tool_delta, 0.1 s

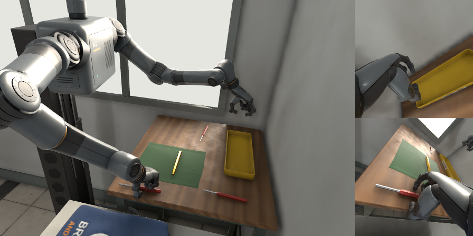R -90 651 643, 0 100 -1, 53 1 85, 20, tips 17 21 107, 26 71 109, 6 44 74, -13 40 67. L 312 476 957, 0 100 1, -99 0 17, 19, tips 17 -22 108, 26 -71 109, 6 -44 75, -13 -40 67. Base. Camera 651, 2 47 88, 100 -5 0

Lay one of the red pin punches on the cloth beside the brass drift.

R500500500500500500496t500505500i499495500m500500500r500500500 L500500500500500500501t500500500i500500500m500500500r500500500 B500500500
